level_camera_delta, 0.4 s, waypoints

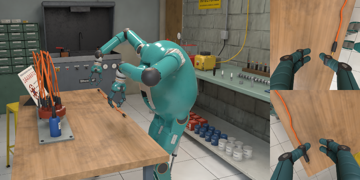R -335 507 2232, -19 97 -13, -98 -20 -7, 23, tips 0 -21 146, 12 19 146, -12 19 146. L -125 505 1631, -23 97 3, 87 18 46, 23, tips 0 20 145, 12 -19 147, -12 -19 147. Base. Camera 595, 0 25 97, 100 1 0

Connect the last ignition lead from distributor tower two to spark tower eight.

R528523595531481488501t500500500i500500500m500499500 L556528534479514474499t500500500i500500500m500501500 B500500500
